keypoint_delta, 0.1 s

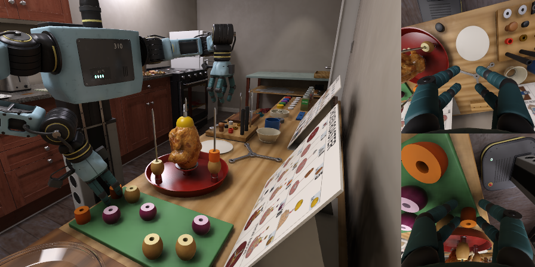R -255 362 544, 26 94 23, -69 1 73, 35, tips 18 -26 131, 19 26 131, -19 22 132, -19 -21 132. L 76 176 870, 0 100 0, 65 0 76, 27, tips 18 21 131, 19 -22 131, -19 -21 131, -19 21 131. Base. Camera 1197, -1 34 94, 100 2 0

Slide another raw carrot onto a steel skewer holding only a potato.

R500484500t500500500i500500500m500496499r500504499 L500500500497500497503500504t500500500i500501500m500500500r500500500
